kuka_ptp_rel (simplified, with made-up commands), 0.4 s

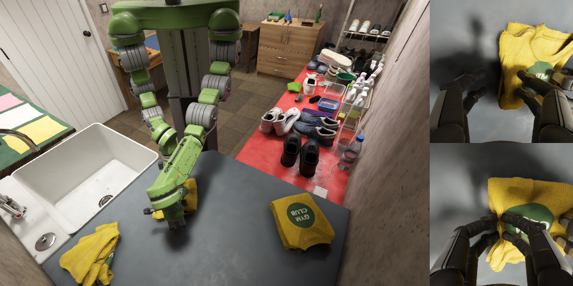R joints -26 -15 55 77 125 139 139, 461 -25 881, 14 4 -99, 96 22 15, 0, tips 19 -9 144, 18 6 143, -18 7 143, -18 -9 144. L joints -18 57 13 19 54 -129 78, 602 -2 893, -27 -6 -96, -94 -22 28, 53, tips 19 34 147, 18 -34 147, -18 -35 147, -18 34 147. Torso joints 707. Base. Camera 980 177 1621, -72 -4 -69, -1 100 -5

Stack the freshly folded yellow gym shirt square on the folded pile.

L: PTP_REL {A1 -0.15, A2 -2.24, A3 0.91, A4 0.92, A5 -0.42, A6 0.69, A7 -0.35}
L: GRIP(53.4)
